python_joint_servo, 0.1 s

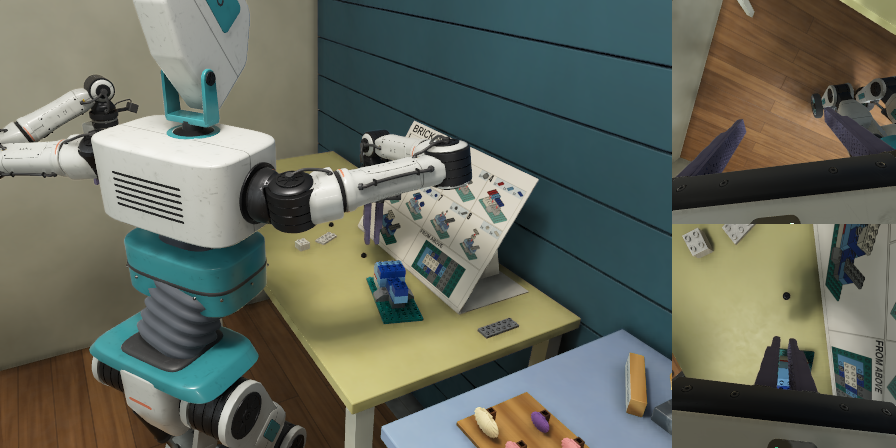R joints 101 46 -107 103 -84 80 21, 456 -216 877, -1 0 -100, 57 -82 -1, 13. L joints 114 112 -88 134 -79 113 -155, 220 440 973, 0 0 -100, 0 -100 0, 128. Torso joints 324. Base. Camera -715 -742 1569, 78 42 -45, 48 -88 1
right.servo_j([1.766, 0.797, -1.867, 1.804, -1.462, 1.396, 0.365])
right.gripper.move(0.013)
left.servo_j([1.991, 1.948, -1.543, 2.343, -1.380, 1.976, -2.709])
left.gripper.move(0.128)
torso.move(0.324)
base.move(0.000, 0.000, 0.000)

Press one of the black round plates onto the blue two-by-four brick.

right.servo_j([1.708, 0.652, -1.860, 1.650, -1.474, 1.357, 0.368])
left.servo_j([1.991, 1.948, -1.543, 2.342, -1.379, 1.976, -2.709])
